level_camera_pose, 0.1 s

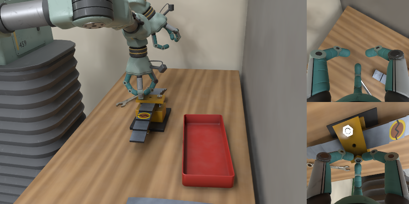R -62 435 948, 0 100 0, -85 0 -52, 23, tips 0 -20 132, 17 10 133, -17 10 132. L 70 328 1257, 61 78 12, 61 -37 -70, 41, tips 0 28 133, 25 -14 133, -25 -14 133. Base. Camera 1368, -2 44 90, 100 4 0
R484609487500600500415500448023t500500500i500500500m500500500 L518582564561578512561463430041t500500500i500500500m500500500 B500500500

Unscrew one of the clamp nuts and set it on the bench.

R485609487500600500400500502023i500501500
